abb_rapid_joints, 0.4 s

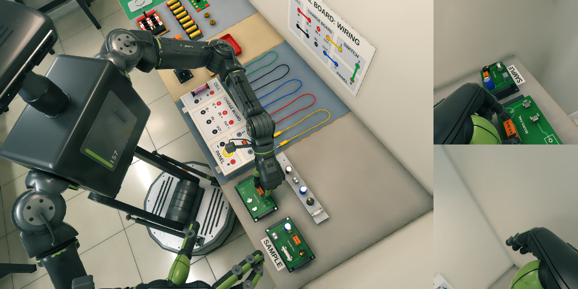R joints 46 44 -1 123 -105 74 -104, 465 -174 1278, 20 90 -39, 98 -16 13, 96, tips 15 -12 123, 21 106 124, 4 106 125, -13 107 122, -28 104 102. L joints 44 36 -63 98 68 -48 6, 452 28 854, -17 -28 -94, -69 72 -8, 14, tips 17 -25 125, 16 -63 126, 6 -45 63, -10 -43 56, -22 -42 51. Torso joints 460. Camera 558 -192 1749, -30 34 -89, 94 29 -20
T_ROB_R: MoveAbsJ [45.7,44.5,-0.6,123.4,-105.3,74.0,-104.2], vmax, fine, tool0;
T_ROB_R: g_MoveTo 96.0;
T_ROB_R: Set_thumb [14.9,-12.0,123.1];
T_ROB_R: Set_index [21.1,105.6,124.2];
T_ROB_R: Set_middle [3.9,106.3,125.3];
T_ROB_R: Set_ring [-12.5,106.7,121.6];
T_ROB_R: Set_little [-28.1,104.3,102.2];
T_ROB_L: MoveAbsJ [43.8,35.9,-62.9,97.9,68.1,-47.6,6.3], vmax, fine, tool0;
T_ROB_L: g_MoveTo 14.1;
T_ROB_L: Set_thumb [17.1,-25.1,124.5];
T_ROB_L: Set_index [16.0,-63.5,125.7];
T_ROB_L: Set_middle [6.2,-44.8,62.7];
T_ROB_L: Set_ring [-9.8,-43.0,55.6];
T_ROB_L: Set_little [-21.7,-41.6,51.1];
Set_torso [459.9];

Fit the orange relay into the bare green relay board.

T_ROB_R: MoveAbsJ [45.7,44.4,-0.7,123.4,-105.3,74.0,-104.2], vmax, fine, tool0;
T_ROB_L: MoveAbsJ [43.6,35.7,-63.2,97.5,67.3,-47.2,6.0], vmax, fine, tool0;
T_ROB_L: g_MoveTo 0.4;
T_ROB_L: Set_thumb [17.1,-43.1,119.5];
T_ROB_L: Set_index [18.4,-45.6,119.7];
T_ROB_L: Set_ring [-9.9,-43.2,55.2];
T_ROB_L: Set_little [-21.0,-40.8,51.9];
